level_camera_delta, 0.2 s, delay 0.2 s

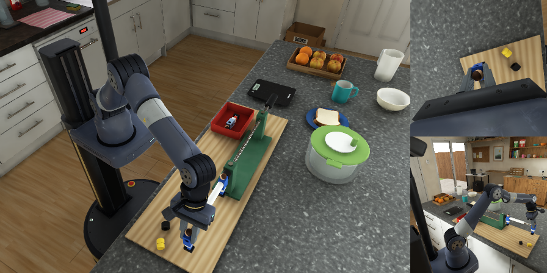R -41 758 401, -12 96 -23, -89 0 47, 22. Base. Camera 899, 0 69 73, 100 -1 0

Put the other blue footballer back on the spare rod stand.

R510500519500500500478 B500500500
